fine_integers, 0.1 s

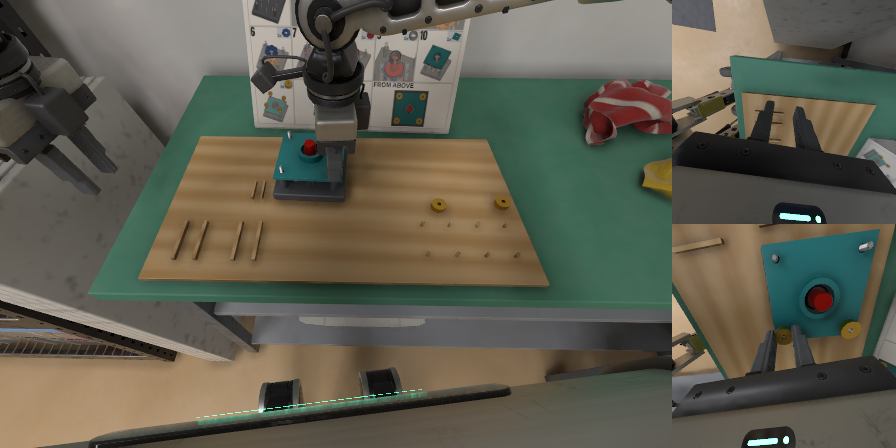R 429 -38 79, 0 0 -100, 100 -4 0, 22. L 398 277 127, 0 0 -100, 97 -25 0, 28. Base. Head -6 56. Camera 111 -7 391, 56 -6 -83, -11 -99 0
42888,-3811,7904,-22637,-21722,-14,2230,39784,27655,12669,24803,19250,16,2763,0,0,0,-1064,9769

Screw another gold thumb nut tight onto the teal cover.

42968,-3921,8006,-23020,-21322,-8,26,39792,27645,12663,24810,19247,15,2705,-1,2,-2,-1068,9766
